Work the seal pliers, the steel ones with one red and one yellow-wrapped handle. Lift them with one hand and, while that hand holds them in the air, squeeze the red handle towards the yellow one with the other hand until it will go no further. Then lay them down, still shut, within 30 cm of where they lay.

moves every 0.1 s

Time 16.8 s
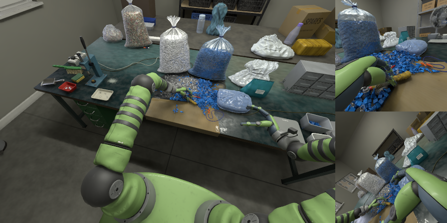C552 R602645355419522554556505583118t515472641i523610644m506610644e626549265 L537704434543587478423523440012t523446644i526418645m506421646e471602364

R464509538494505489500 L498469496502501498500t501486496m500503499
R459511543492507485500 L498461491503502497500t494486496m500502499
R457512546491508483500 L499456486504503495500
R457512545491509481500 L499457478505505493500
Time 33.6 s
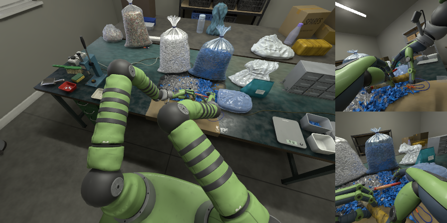C552 R557679411462573556574488566118t515462635i523621637m506621637e503589310 L539683412569573500432564465013t516447643i525421645m506417646e453582361

hold
hold
hold
hold
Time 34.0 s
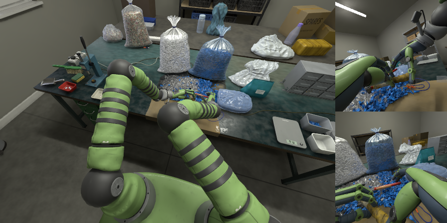C552 R557679411462573556574488566118t515462635i523621637m506621637e503589310 L539683412569573500432564465013t516447643i525421645m506417646e453582361

hold
hold
hold
hold
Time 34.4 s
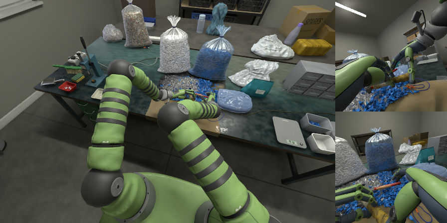C552 R557679411462573556574488566118t515462635i523621637m506621637e503589310 L539683412569573500432564465013t516447643i525421645m506417646e453582361

hold
hold
hold
R500499498500501500500t500505502i500494503m500495503e494507498
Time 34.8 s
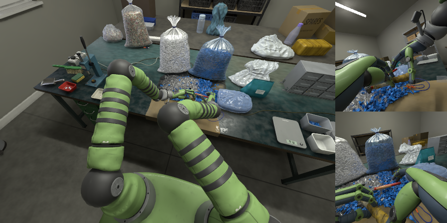C552 R557679411462573556574488566118t515462635i523621637m506621637e503589310 L539683412569573500432564465013t516447643i525421645m506417646e453582361

R499499496500503500500t500511506i500489507m500489507e488513495
R497499495500504500500t500512506i500488506m500488506e483517492
R497499494501504501500t500510505i500488503m500487503e482517491
R497499494501504501500t500511503i500487501m500487501e483516491
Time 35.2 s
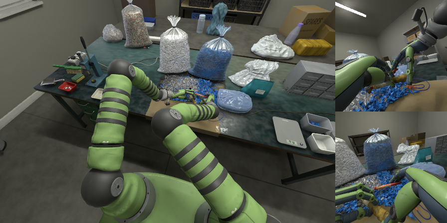C552 R556679410464573558577488563116t515475642i523606644m506606644e498593307 L539683412569573500432564465013t516447643i525421645m506417646e453582361

R498498494501504500500i500488500m500488500e485515491
R498498494501504500500t500507500i500488500m500488500e486513491
R497498495501504500500t500505502i500489500m500488500e487512491
R497499495500504500500t500510501i500488500m500488500e487512491
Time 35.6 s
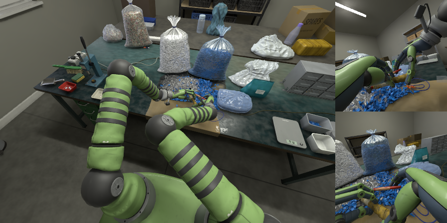C552 R555679409466572560580488559091t515484644i523591644m506590644e493597304 L539683412569573500432564465013t516447643i525421645m506417646e453582361

R497499495500504500500t500511501i500488500m500488500e488510491
R498499494500504500500t500511500i500488500m500488500e490509492
R497499494501504500500t500506498i500488500m500488500e491507492
R497499494501504500500t500499501i500501500m500502500e491508492
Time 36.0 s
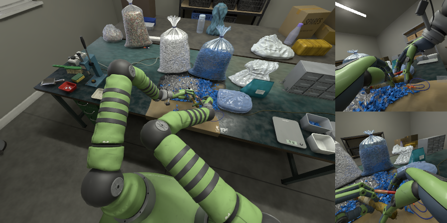C552 R554679407469572562582488555067t515494644i523575644m506575644e489601301 L539683412569573500432564464013t516446643i525421645m506418646e453582361

R498499494501504500500t500499503i499502499m500505499e491508492
R497499494500504500500t500503503i499501499m500504499e492506492
R497499495500504500500t500509499i499493499m500495499e492506492
R497499495500504500500m500495500e493505493
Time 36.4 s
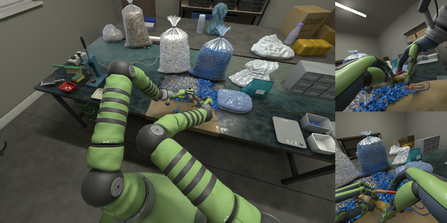C552 R553679406472572563585488551065t515497647i522575643m506578643e486602298 L539683412569573500432564465013t515447643i525421645m506417646e453582361

R497498495501504501500t500496496i501498501m500497501e493505493
Rt500490498i501501501m500501501e495503495
Rt500495500i500498500m500499500
Rt500502502i499495499m500498499
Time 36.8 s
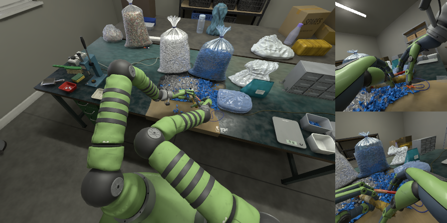C552 R553679405474572565587488549070t515491645i523575644m506578644e484604296 L539683412569573500432564465013t515447643i525421645m506417646e453583361

Rt500507502i499494499m500497499
hold
Rt500504500i500496499m500498500
hold
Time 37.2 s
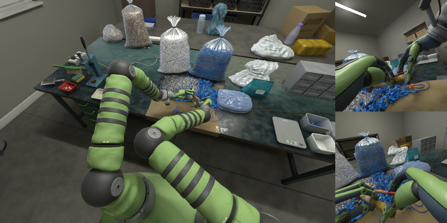C552 R553679405474572565587488549063t516496646i523572643m506576643e484604296 L539683412569573500432564465013t515447643i525422645m506417646e453583361

Rm500497500
Rm500497499
hold
hold
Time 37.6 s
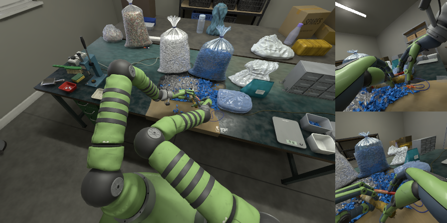C552 R553679405474572565587488549062t516496646i523571643m506575643e484604296 L539683412569573500432564465013t515447643i525422645m506417646e453583361

Rt500503500
hold
hold
Rt500504501i500497500m500497499
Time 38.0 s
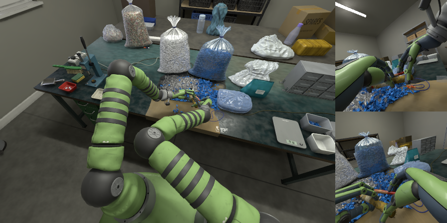C552 R553679405474572565587488549062t516496645i523571643m506576643e484604296 L539683412569573500432564465013t515447643i525422645m506417646e453583361

Rt500506501i500494499m500494499
hold
Rt499507501i499494499m500494499
hold
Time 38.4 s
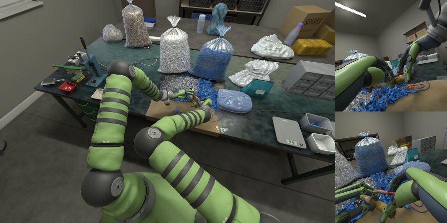C552 R553679405474572565587488549061t516496645i523570643m506575644e484604296 L539683412569573500432564465013t515447643i525422645m506417646e453583361

hold
Lt508486497i499508499
Lt511487497
Li499509499
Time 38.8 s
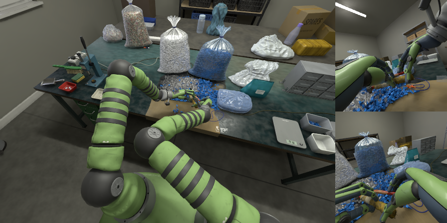C552 R553679405474572565587488549060t515497645i523570643m506575644e484604296 L538683412569573500432564465013t520449644i525424645m507419646e453583361

Lt508485496m500505499
Lt503484496m500505500
Lt499483495i499508499m500506499
hold
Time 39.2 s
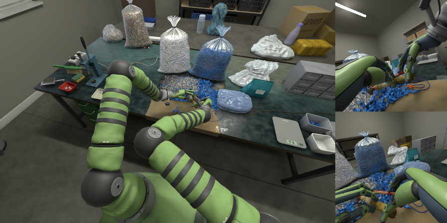C552 R553679405474572565587488549059t515498645i523569643m506575644e484604296 L538683412569573500432564465012t519449644i525425645m507421646e453583361

hold
hold
hold
hold
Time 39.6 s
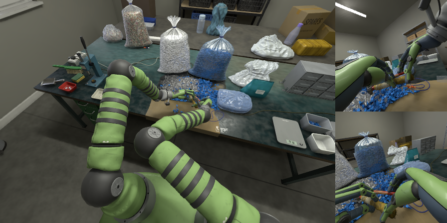C552 R553679405474572565587488548059t515498645i523569643m506575644e484604296 L539683412569572500432565465011t519449643i525425645m507421646e453583361

Rt500506502m500494498
hold
hold
hold
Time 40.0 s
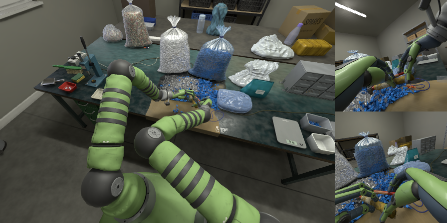C552 R553679405474572565587488548059t516498645i523569643m505574643e484604296 L539683412569572500432565465011t518449643i525425645m507421646e453583361

hold
hold
hold
hold
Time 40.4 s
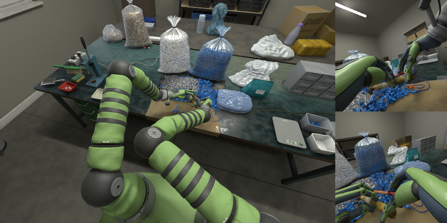C552 R553679405474572565587488548059t516498645i523569643m505574643e484604296 L539683412569572500432565465011t518449643i525425645m507421646e453583361

hold
hold
hold
hold
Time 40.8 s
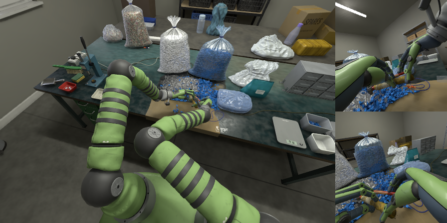C552 R553679405474572565587488549059t516498645i523569643m505574643e484604296 L539683412569572500432565465011t518449643i525425645m507421646e453583361

hold
hold
Rt498507501m501493498
hold
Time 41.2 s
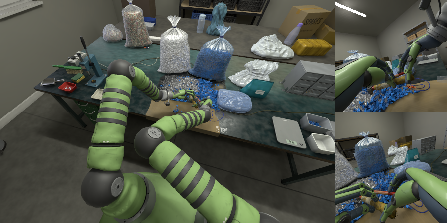C552 R553679405474572565587488548059t516498645i523569643m506574643e484604296 L539683412569572500432565465011t518449643i525425645m507421646e453583361

hold
hold
hold
hold
